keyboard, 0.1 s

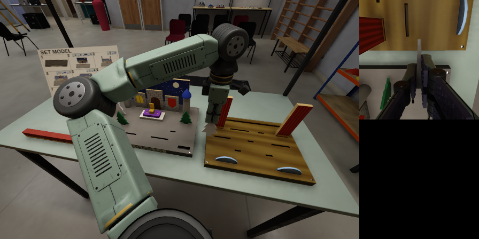R 117 338 366, 1 100 0, -20 0 -98, 5. Base. Camera 468, 0 69 72, 100 0 0

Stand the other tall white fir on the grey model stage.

> a23 w8 x5
